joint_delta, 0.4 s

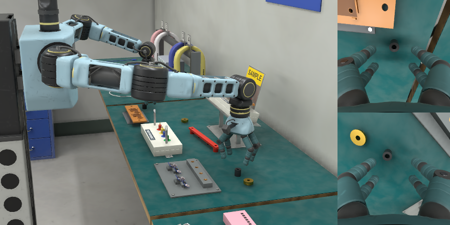R joints 86 39 -98 60 -87 80 71, 592 -306 856, 0 1 -100, -64 77 1, 60, tips 19 -38 131, 19 38 131, -19 38 131, -19 -38 131. L joints 108 75 -125 99 -88 71 118, 446 409 843, 0 0 -100, -10 100 0, 60, tips 19 38 131, 19 -38 131, -19 -38 131, -19 38 131. Torso joints 659. Base. Camera 81 -1548 1436, 22 92 -31, 97 -23 0

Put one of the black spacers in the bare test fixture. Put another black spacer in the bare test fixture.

R485484498457496485468501t500500500i500500499m500500500r500500500 L500500500500500500500499i500500500m500500500r500501500 B500500500
